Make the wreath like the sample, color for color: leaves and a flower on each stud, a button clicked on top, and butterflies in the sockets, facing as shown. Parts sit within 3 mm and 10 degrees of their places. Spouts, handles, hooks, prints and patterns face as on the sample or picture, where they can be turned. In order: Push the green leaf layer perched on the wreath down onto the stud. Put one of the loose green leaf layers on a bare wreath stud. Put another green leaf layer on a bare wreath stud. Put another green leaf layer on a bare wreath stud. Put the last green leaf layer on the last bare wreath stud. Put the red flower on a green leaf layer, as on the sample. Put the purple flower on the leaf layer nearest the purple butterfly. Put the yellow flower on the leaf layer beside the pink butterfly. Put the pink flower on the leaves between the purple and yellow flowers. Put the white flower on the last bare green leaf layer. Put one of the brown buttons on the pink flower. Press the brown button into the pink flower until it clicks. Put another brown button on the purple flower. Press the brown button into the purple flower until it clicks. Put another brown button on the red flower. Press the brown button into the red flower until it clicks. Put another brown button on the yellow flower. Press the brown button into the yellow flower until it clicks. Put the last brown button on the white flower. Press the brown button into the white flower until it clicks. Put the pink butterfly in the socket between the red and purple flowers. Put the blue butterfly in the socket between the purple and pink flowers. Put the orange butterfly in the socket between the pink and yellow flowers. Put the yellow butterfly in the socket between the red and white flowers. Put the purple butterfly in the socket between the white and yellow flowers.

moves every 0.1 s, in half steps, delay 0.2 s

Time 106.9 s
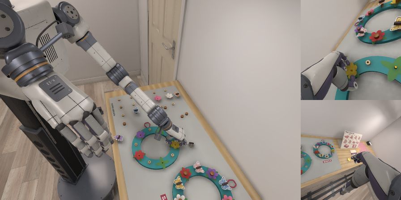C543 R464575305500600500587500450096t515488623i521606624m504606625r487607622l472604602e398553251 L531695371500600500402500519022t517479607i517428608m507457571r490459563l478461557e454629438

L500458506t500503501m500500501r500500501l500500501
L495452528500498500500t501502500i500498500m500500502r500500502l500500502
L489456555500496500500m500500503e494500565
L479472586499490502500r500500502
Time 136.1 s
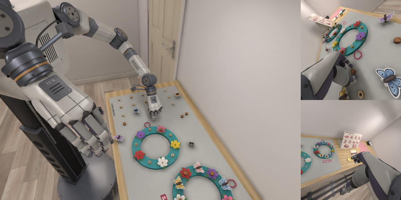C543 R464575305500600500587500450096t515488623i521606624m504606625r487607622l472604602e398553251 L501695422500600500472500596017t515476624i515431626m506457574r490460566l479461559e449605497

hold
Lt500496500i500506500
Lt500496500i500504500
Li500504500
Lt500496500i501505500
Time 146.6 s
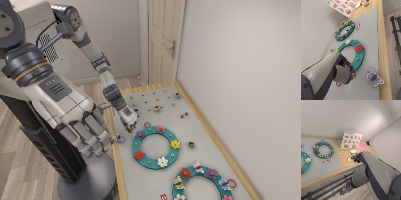C543 R464575305500600500587500450096t515488623i521606624m504606625r487607622l472604602e398553251 L472681383500600500418500557004t515468625i516440626m506456564r490459557l478459552e421635474

L543504405500460500500e533514378
L539512412501466498500e539504393
L530520432501476498500
L517522459500488500500
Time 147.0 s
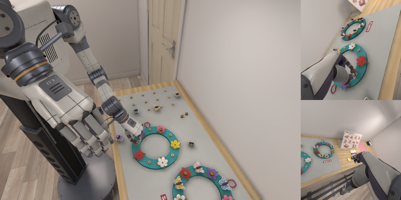C543 R464575305500600500587500450096t515488623i521606624m504606625r487607622l472604602e398553251 L480681366499600500405499532005t515468624i516440626m506455563r490458556l478458551e423642450

L507512483
hold
hold
L500500500
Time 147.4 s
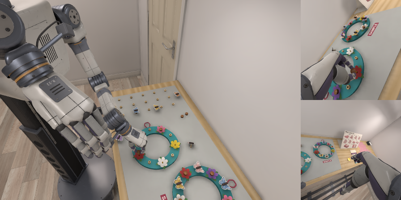C543 R464575304500600500587500450096t515488623i521606624m504606625r487607622l472604602e398553251 L484685356499600500402499521005t515468624i516440626m506455563r490457556l478458551e426641438

L501504498
L503516499
L504526501
L501530503
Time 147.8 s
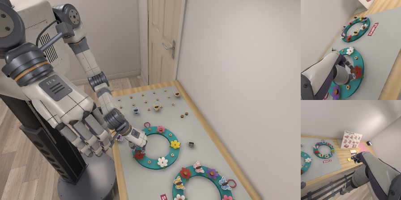C543 R464575305500600500587500450096t515488623i521606624m504606625r487607622l472604602e398553251 L484685356499600500402499522005t515468624i516440626m506455563r490457556l478458551e426641438

L501524503
L500514500
hold
hold
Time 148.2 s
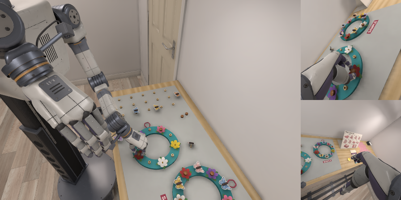C543 R464575305500600500587500450096t515488623i521606624m504606625r487607622l472604602e398553251 L484690356499600500402499522005t515468624i516440626m506455563r490457556l478458551e426642438

hold
Lt500491497i501509497
Lt500497499i500503499
L500498500t500501500i500499500
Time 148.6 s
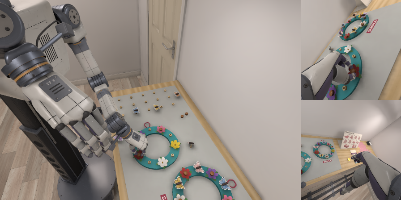C543 R464575305500600500587500450096t515488623i521606624m504606625r487607622l472604602e398553251 L485691356499600500402499522005t516468624i516440626m506455563r490457556l478458551e426642438

L500496500t501503500i500497500
L500496500t501505500i500495500
L500494500t500505500i500494500m500502503r500500503l501502504
L500488500t499503500m500503505r500501504l500501503
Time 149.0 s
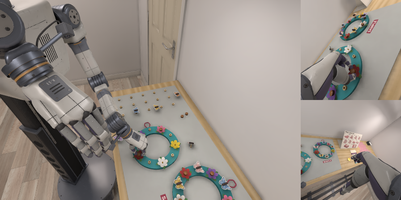C543 R464575305500600500587500450096t515488623i521606624m504606625r487607622l472604602e398553251 L484690356499600500402499522008t515470624i515438626m506455563r490457556l478458551e426642438

L504480499t499501500i499498500m500500506r500502507l501502506
L523482499m500500504r500501504
L539490496m500500503r500500504l500500503
L533502496t500499500i500501500m500500502r500500502l500500502
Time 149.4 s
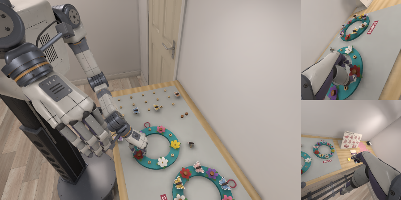C543 R464575305500600500587500450096t515488623i521606624m504606625r487607622l472604602e398553251 L485688356499600500402499522014t515474624i515433626m506457567r490459560l478460554e426642438

L516510497m500500502r500500502
L502512501m500500502r500500502
L499510502m500500502r500500502l501500501
L497512501m500500502
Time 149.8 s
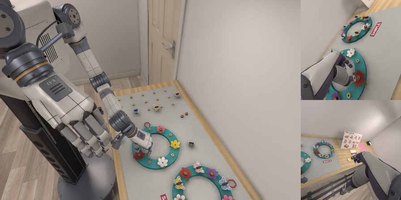C543 R464575305500600500587500450096t515488623i521606624m504606625r487607622l472604602e398553251 L490687355499600500402499522013t515474624i515433626m506457570r490459564l478460558e429641436

L499516502m500500502r500501501
Lt500501500l500500501
Lm500499502
L499514502
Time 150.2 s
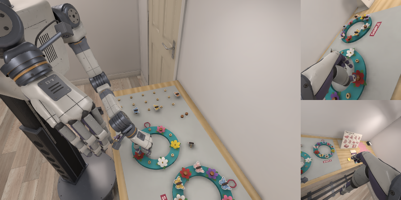C543 R463574305500600500587500450096t515488623i521606624m504606625r487607622l472604602e398553251 L490688355499600500402500522012t514473624i515433626m507457572r490459566l479461559e429641436

hold
hold
L499492504t502503501i500498500e504500506
L502474507e508498509
L520464521e514496521
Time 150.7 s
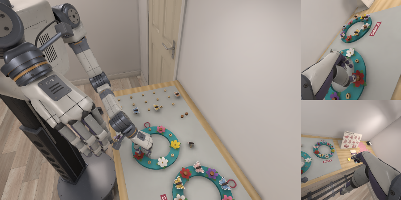C543 R463575305500600500587500450096t515488623i521606624m504606625r487607622l472604602e398553251 L490688355499600500402499522013t514473624i515433626m507456574r490460566l478461560e429641436

L538470544t500501500
L556482568t499500500e535488555
L567492580e542482566
L577498588e539480569
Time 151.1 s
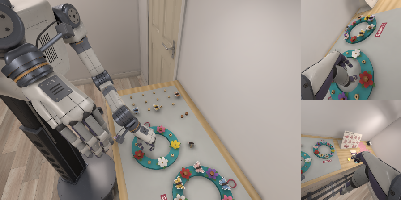C543 R464575304500600500587500450096t515488623i521606624m504606625r487607622l472604602e398553251 L495683361499600500402499522017t516476625i515431626m507456574r490460566l478461560e432640439

L575500587e530480562
L575500587e527478559
L573500587501502498500
L573500587
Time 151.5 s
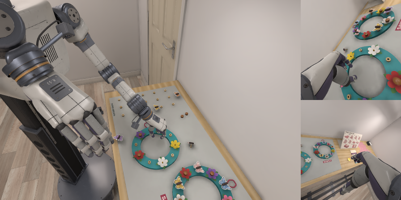C543 R464575305500600500587500450096t515488623i521606624m504606625r487607622l472604602e398553251 L509682378499600500402499522017t515476625i515431626m507456574r490460566l478461560e439636452

L575500587
L575500587
L573500587
L575500587500502500500
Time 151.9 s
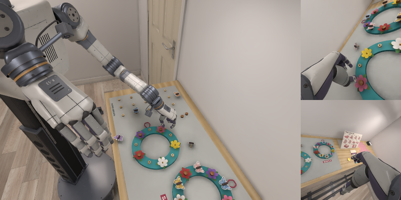C543 R464575305500600500587500450096t515488623i521606624m504606625r487607622l472604602e397553251 L524682395500600500403500523017t515476625i515431626m507456574r490460566l478461560e444632462

L573500587
L571504586
L567508578
L552518561
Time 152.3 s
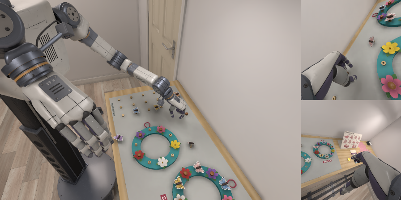C543 R464575305500600500587500450096t515488623i521606624m504606625r487607622l472604602e397553251 L538682412500600500403500524017t515476625i515431626m507456574r490460566l478461560e450626469

L535522541
L517518520
hold
hold
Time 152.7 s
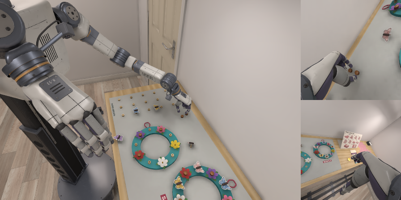C543 R464575305500600500587500450096t515488623i521606624m504606625r487607622l472604602e398553251 L548686423500600500403500524017t515476625i515431626m507456574r490460566l478461560e454622471

hold
hold
L501526498
L501548498
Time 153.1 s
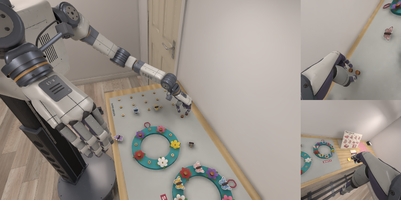C543 R464575305500600500587500450096t515488623i521606624m504606625r487607622l472604602e398553251 L548686424500600500403500523017t515476625i515431626m507456574r490460566l478461560e454622471

L501550498
L501532498
L501514498
hold
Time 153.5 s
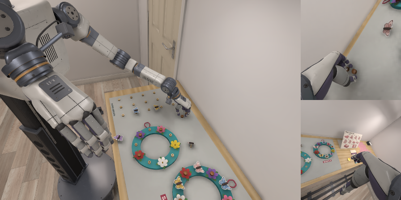C543 R464575305500600500587500450096t515488623i521606624m504606625r487607622l472604602e398553251 L548694423500600500403500523017t515476625i515431626m507456574r490460566l478461560e455623468

hold
Lt500494500i500506500
hold
Lt500494500i500507500
Lt500495500i501507500
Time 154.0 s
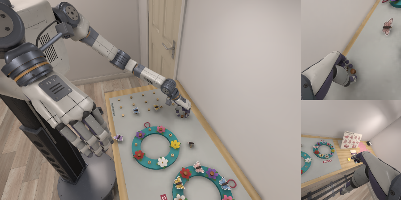C543 R464575305500600500587500450096t515488623i521606624m504606625r487607622l472604602e398553251 L548695423500600500403500523015t515475625i515432626m507456574r490460566l478461560e455624467

Lt500495500i501507500
Lt500499499i500503499
L499502502t501494498i501506498m500500499r500500499l500500499
Lt501490496i502510496m500500497r500500497l500500497
